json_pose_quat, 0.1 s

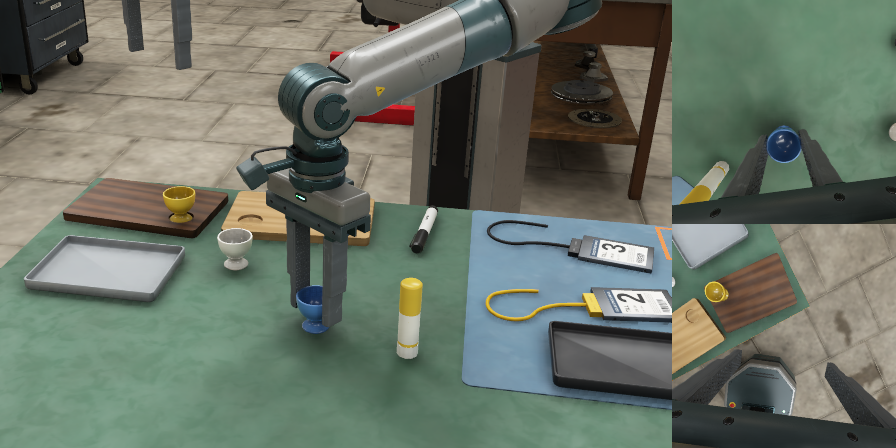R 601 -99 212, 0 0 -100, 0 -100 0, 128. L 734 427 31, 0 0 -100, 0 -100 0, 46. Camera 1321 1068 580, -62 -64 -45, -72 69 1
{"right": {"position": [0.601, -0.099, 0.212], "rotation": [0.001, 1.000, 0.000, -0.001], "gripper": 0.128}, "left": {"position": [0.734, 0.427, 0.031], "rotation": [0.001, 1.000, -0.001, 0.002], "gripper": 0.046}}

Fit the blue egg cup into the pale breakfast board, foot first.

{"right": {"rotation": [0.001, 1.000, 0.000, 0.000]}, "left": {"position": [0.733, 0.424, 0.038], "gripper": 0.041}}
